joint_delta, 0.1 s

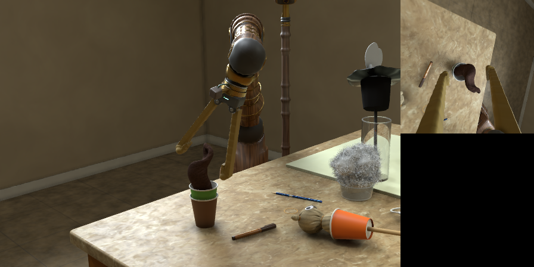R joints 1 44 52 -23 91 -156, 1054 -139 194, -11 -39 -91, -38 -83 41, 125. Camera 2512 -34 669, -96 -7 -26, -7 100 -4

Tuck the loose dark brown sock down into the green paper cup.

R499506514488492506500
